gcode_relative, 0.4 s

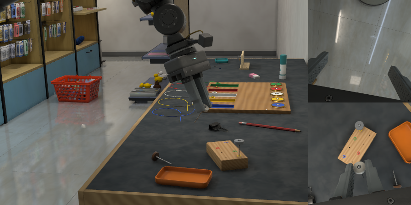R 342 -759 124, -16 -37 -91, -91 41 0, 21. L 526 -45 278, 0 0 -100, 0 100 0, 110. Camera -727 -890 418, 94 22 -25, 21 -98 -4

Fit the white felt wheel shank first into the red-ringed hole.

T1 G91 G1 X-6.4 Y-20.0 Z-8.5 A-18.4 B7.7 C10.3 S0.0
T2 G91 G1 X-0.1 Y-0.2 Z0.0
